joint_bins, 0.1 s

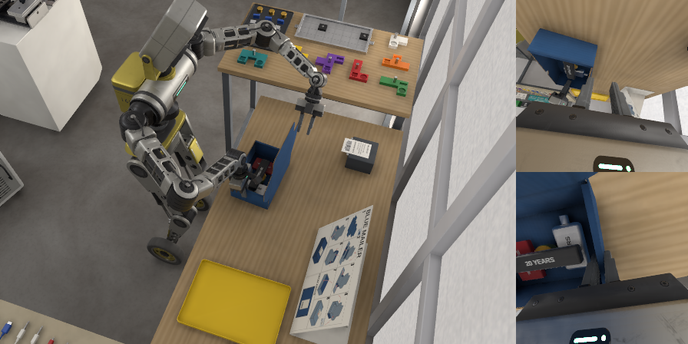R joints 83 36 -109 111 -116 69 -97, 406 -121 57, 18 -1 -98, 0 -100 1, 10. L joints 87 44 -102 69 -46 64 -80, 539 187 155, 0 -64 -77, 100 1 0, 30. Torso joints 450. Base. Camera 758 -1014 1579, -18 54 -82, 93 36 3

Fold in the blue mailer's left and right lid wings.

127 128 128 127 128 127 127 17 128 128 128 129 128 128 128 70 128 128 128 128
